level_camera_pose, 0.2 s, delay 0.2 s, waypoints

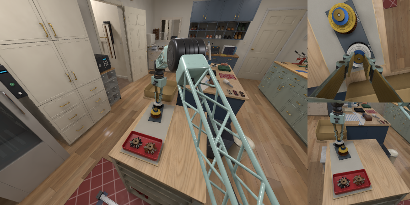R 46 592 872, 0 100 0, -74 0 68, 29. Camera 719, 0 59 81, 100 0 0
R512648468500600500426500568029

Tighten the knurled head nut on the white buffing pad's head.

R512648468500600500516500599020
